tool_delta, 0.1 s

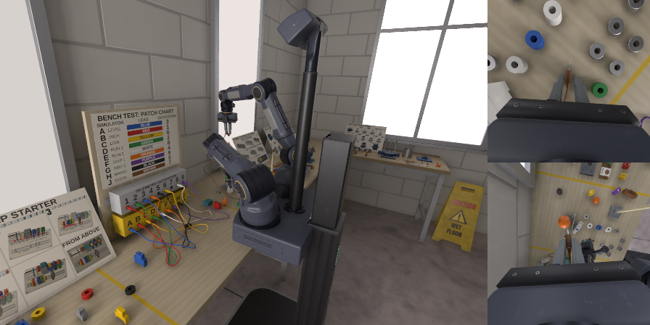R -84 292 1435, 5 98 20, 97 0 -26, 11. L 11 652 1298, 37 93 1, 3 0 -100, 21. Base. Camera 679, 1 32 95, 100 -4 0

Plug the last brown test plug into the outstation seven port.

R500500500500500500489 L500499510500500500500
